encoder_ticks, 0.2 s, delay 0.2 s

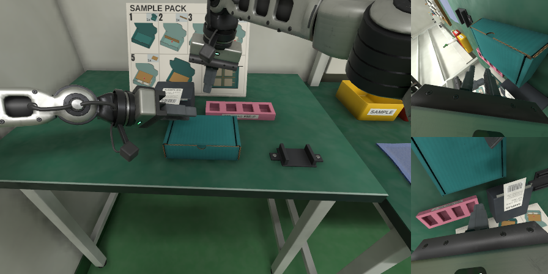R joints 105 -1 -105 38 -67 78 40, 616 -5 118, 18 17 -97, 4 98 18, 0. L joints 101 50 -112 111 -59 7 14, 503 42 109, 43 -82 -36, 52 56 -65, 22. Torso joints 257. Base. Head 0 40. Camera 125 0 359, 77 0 -64, 0 -100 0
3239,2038,849,2478,1283,2939,2504,0,3194,2622,770,3308,1374,2124,2207,22,257,0,0,2048,2049,2504

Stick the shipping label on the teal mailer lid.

3239,2037,849,2478,1282,2939,2504,0,3206,2605,642,3346,1618,1742,2313,22,257,0,0,2048,2049,2504
